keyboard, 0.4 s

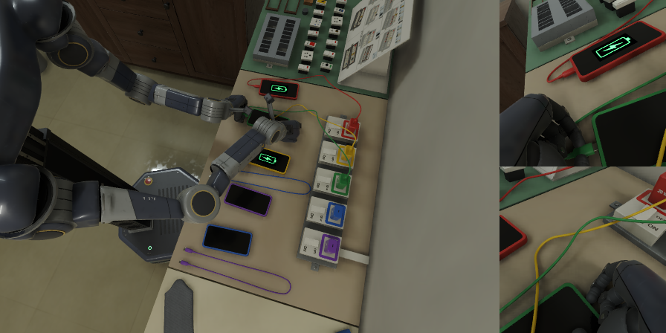R 87 919 506, -21 89 40, 97 16 16, 18, tips 19 26 104, 16 74 107, 6 45 63, -10 43 56, -22 41 51. L -54 925 567, 25 97 -5, -21 0 -98, 0, tips 16 -36 105, 19 -56 107, 7 -45 63, -10 -44 56, -22 -42 51. Base. Camera 920, -4 93 36, 100 4 0

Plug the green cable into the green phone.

R> x3 L> s1 k3
